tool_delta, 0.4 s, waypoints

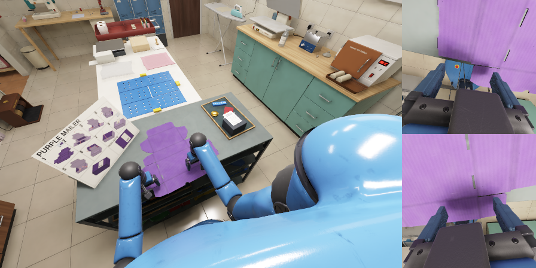R -20 774 378, -4 100 -2, 88 5 48, 94. L -264 773 243, 4 100 2, 88 -4 48, 94. Base. Camera 820, 0 79 61, 100 0 0

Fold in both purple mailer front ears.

R502501502500500500500 L502501502500500500500 B483453501
